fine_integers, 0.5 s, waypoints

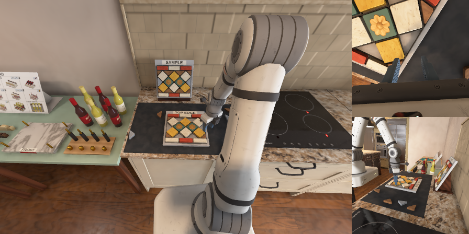R 464 -77 973, 0 1 -100, 48 -88 0, 43. Base. Camera 2 144 1603, 66 -5 -75, -8 -100 0
46389,-7734,97253,-30404,-7745,-97,4265,0,0,0

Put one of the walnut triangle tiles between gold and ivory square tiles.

47997,-23044,96784,-31429,968,18,3707,-5,0,0
